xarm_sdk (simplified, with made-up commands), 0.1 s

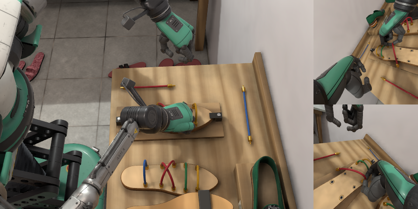R 533 -25 926, -2 12 -99, 89 45 4, 0, tips 18 37 106, 19 51 108, 6 45 63, -10 43 56, -22 42 51. L 540 153 991, 0 0 -100, -83 55 -1, 7, tips 18 -31 106, 18 -63 107, 6 -43 74, -10 -40 66, -22 -39 59. Base. Camera 511 -521 1813, -3 54 -84, 100 0 -3
right.set_servo_cartesian([533.1, -24.8, 926.3, 177.8, -6.6, 117.2])
right.set_gripper_position(0)
right.move_thumb(18.0, 36.5, 106.1)
right.move_index(19.2, 51.3, 107.9)
right.move_middle(6.1, 44.8, 63.1)
right.move_ring(-9.9, 42.9, 56.0)
right.move_little(-21.9, 42.0, 50.8)
left.set_servo_cartesian([540.2, 152.6, 991.2, -179.7, 0.0, -123.4])
left.set_gripper_position(65)
left.move_thumb(17.8, -30.7, 105.9)
left.move_index(17.8, -62.9, 107.5)
left.move_middle(6.4, -43.3, 74.0)
left.move_ring(-10.0, -40.4, 65.5)
left.move_little(-21.6, -39.2, 59.4)
base.move(0.0, 0.0, 0.0)

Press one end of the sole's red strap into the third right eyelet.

right.set_servo_cartesian([533.3, -24.8, 920.0, 177.9, -6.6, 117.2])
right.move_thumb(18.0, 44.1, 102.3)
right.move_index(21.0, 43.5, 103.2)
right.move_ring(-10.1, 43.1, 55.9)
right.move_little(-21.6, 42.0, 50.8)
left.set_servo_cartesian([540.5, 152.6, 991.2, -179.7, 0.0, -123.4])
left.move_thumb(17.8, -30.8, 105.9)
left.move_index(17.7, -62.6, 107.2)
left.move_middle(6.3, -43.4, 74.3)
left.move_ring(-10.0, -40.2, 65.3)
left.move_little(-20.9, -39.2, 58.7)
base.move(0.0, 0.1, 0.0)
